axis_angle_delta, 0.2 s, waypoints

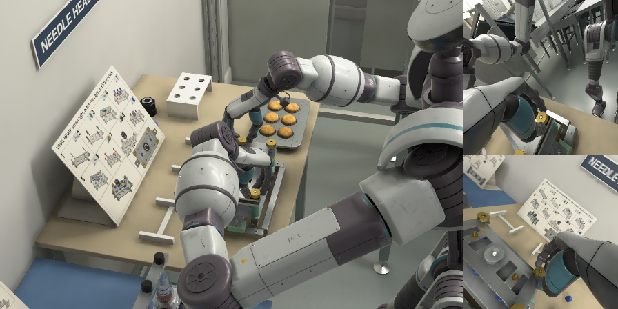R 577 -243 135, 2 0 -100, 94 34 1, 18, tips 21 39 153, 34 78 154, 8 76 153. L 470 -37 133, 0 -1 -100, 50 86 0, 17, tips 15 -39 152, 34 -78 154, 9 -75 153. Base. Camera 41 1201 1349, 28 -72 -64, -94 -35 -3

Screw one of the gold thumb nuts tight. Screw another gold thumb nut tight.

right position: 0.0 0.0 0.0; rotation: -0.09 -0.01 -1.00 0.6; gripper: 0.4; thumb: 0.0 -0.1 0.0; index: 0.0 0.0 0.1; middle: 0.0 -0.1 0.0
left position: 0.0 0.0 0.0; rotation: 0.15 -0.22 -0.96 0.4; gripper: 0.3; thumb: -0.1 0.0 0.0; index: 0.1 0.0 0.0; middle: 0.0 0.0 0.1
base: 0.0 0.0 0.0
